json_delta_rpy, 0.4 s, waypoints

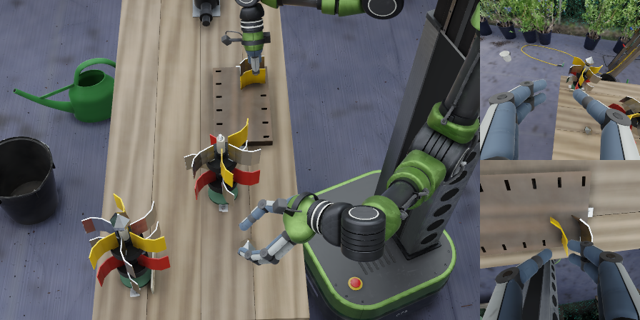R 307 -341 118, -10 -8 -99, -35 -93 11, 23, tips 0 -21 145, 12 20 147, -12 20 146. L 622 302 424, 78 -28 -56, -34 -94 0, 40, tips 0 29 145, 12 -28 147, -12 -28 147. Base. Camera 873 844 1543, -23 -52 -82, -91 41 -1

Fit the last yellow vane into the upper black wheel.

{"right": {"position": {"x": -14.6, "y": -13.3, "z": -10.3}, "rotation": {"roll": -0.5, "pitch": 0.3, "yaw": -1.0}, "thumb": {"thumb_x": 0.0, "thumb_y": 0.4, "thumb_z": 0.2}, "index": {"index_x": 0.0, "index_y": 0.1, "index_z": -0.1}, "middle": {"middle_x": 0.0, "middle_y": 0.1, "middle_z": -0.1}}, "left": {"position": {"x": 0.2, "y": 0.0, "z": -0.1}, "grip": 0.31, "thumb": {"thumb_x": 0.0, "thumb_y": -0.6, "thumb_z": -0.2}, "index": {"index_x": 0.0, "index_y": 0.1, "index_z": -0.1}, "middle": {"middle_x": 0.0, "middle_y": 0.6, "middle_z": 0.1}}, "base": {"forward": 0.0, "left": -0.1, "turn_left": 0.0}}
